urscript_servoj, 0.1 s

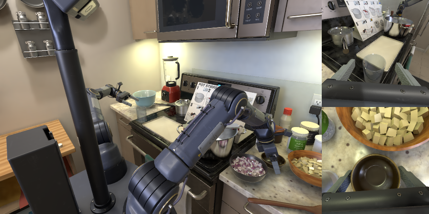R joints -4 57 -19 63 -29 48 69, 657 -331 16, 20 -32 -93, -85 -53 0, 110. L joints 69 58 45 34 14 104 -105, 474 555 151, 43 -82 -37, -89 -46 0, 97. Torso joints 570. Base. Camera -145 -499 585, 59 71 -37, 75 -65 -5
servoj([-0.0745, 0.9936, -0.3272, 1.1052, -0.5128, 0.8437, 1.2031]) # right
rq_move(1) # right
servoj([1.2118, 1.0115, 0.7932, 0.5848, 0.2392, 1.8086, -1.8279]) # left
rq_move(29) # left
set_torso([0.570])
set_base([0.000, 0.000, 0.0000])

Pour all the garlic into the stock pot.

servoj([-0.0787, 0.9820, -0.3276, 1.1098, -0.5123, 0.8511, 1.2002]) # right
